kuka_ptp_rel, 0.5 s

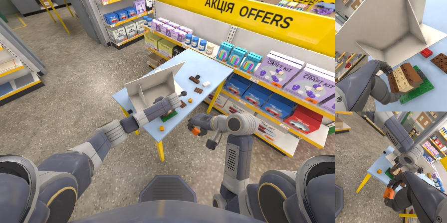R joints 4 -1 0 129 27 -100 -38, 357 -144 976, 0 0 -100, 71 70 1, 27, tips 15 27 124, 24 68 125, 6 68 125, -10 43 56, -22 42 51. L joints -3 47 -64 57 3 -84 93, 579 23 848, 1 1 -100, -80 -60 -1, 57, tips 13 -10 124, 23 -82 125, 5 -82 126, -10 -43 56, -22 -42 51. Torso joints 663. Base. Head 0 56. Camera 113 -14 1513, 55 1 -83, 0 -100 -1

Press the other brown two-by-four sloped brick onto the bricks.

R: PTP_REL {A1 0.01, A2 0.19, A3 0.01, A4 -0.12, A5 0.02, A6 -0.10, A7 0.04}
R: GRIP(11.9)
L: PTP_REL {A1 -0.11, A2 0.08, A3 0.25, A4 -0.16, A5 -0.03, A6 0.02, A7 -0.19}
L: GRIP(43.0)
L: SET_thumb({thumb_x -3.4, thumb_y 28.2, thumb_z 7.7})
L: SET_index({index_x 0.8, index_y -15.1, index_z 2.9})
L: SET_middle({middle_x 0.1, middle_y -14.2, middle_z 3.6})
